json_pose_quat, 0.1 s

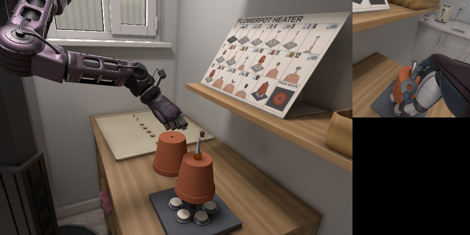R -63 -584 1054, 34 -38 -86, -76 -65 -1, 17, tips 14 16 91, 14 54 93, 5 37 54, -8 36 48, -18 35 43. Base. Camera -659 -603 1319, 93 5 -37, 7 -100 5
{"arm": {"position": [-0.063, -0.584, 1.054], "rotation": [0.106, 0.875, -0.406, 0.242], "gripper": 0.017, "thumb": [0.014, 0.016, 0.091], "index": [0.014, 0.054, 0.093], "middle": [0.005, 0.037, 0.054], "ring": [-0.008, 0.036, 0.048], "little": [-0.018, 0.035, 0.043]}, "base": [0.000, 0.000, 0.000]}

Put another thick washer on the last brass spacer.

{"arm": {"position": [-0.108, -0.596, 1.061], "rotation": [0.119, 0.858, -0.439, 0.238], "gripper": 0.002, "thumb": [0.013, 0.018, 0.090], "index": [0.015, 0.047, 0.090], "ring": [-0.008, 0.035, 0.048], "little": [-0.018, 0.034, 0.044]}}
